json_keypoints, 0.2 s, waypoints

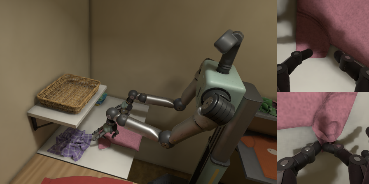R 617 -212 826, 30 0 -95, 95 2 30, 0, tips 0 -11 143, 23 78 145, 0 6 143, -23 78 145. L 613 99 872, 9 -11 -99, -88 -48 -3, 36, tips 0 28 145, 23 -103 129, 0 -25 146, -23 -99 132. Base. Camera 309 959 1833, 14 -83 -53, -96 -25 13
{"right": {"points": [580.8, -211.7, 940.5, 607.0, -212.1, 823.0, 626.1, -211.7, 829.0], "thumb": [0.0, -11.0, 142.9], "index": [23.0, 77.8, 145.0], "middle": [0.0, 5.9, 142.5], "ring": [-23.0, 77.7, 144.9]}, "left": {"points": [601.5, 111.9, 990.3, 588.1, 85.8, 870.6, 637.3, 112.4, 872.4], "thumb": [0.0, 28.4, 144.9], "index": [23.0, -102.8, 128.7], "middle": [0.0, -25.3, 146.3], "ring": [-23.0, -99.5, 132.0]}, "base": [0.0, 0.0, 0.000]}

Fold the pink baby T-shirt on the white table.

{"right": {"points": [581.0, -212.3, 940.4, 607.1, -212.6, 822.8, 626.2, -212.2, 828.8], "thumb": [0.0, 11.7, 130.4], "index": [23.0, 77.9, 144.9], "middle": [0.0, -24.8, 122.3], "ring": [-23.0, 77.4, 145.0]}, "left": {"points": [622.5, 123.3, 985.7, 604.1, 101.5, 865.6, 657.2, 122.3, 867.3], "thumb": [0.0, 28.3, 144.5], "middle": [0.0, -26.0, 146.4], "ring": [-23.0, -103.5, 128.0]}, "base": [-0.1, 0.0, 0.000]}
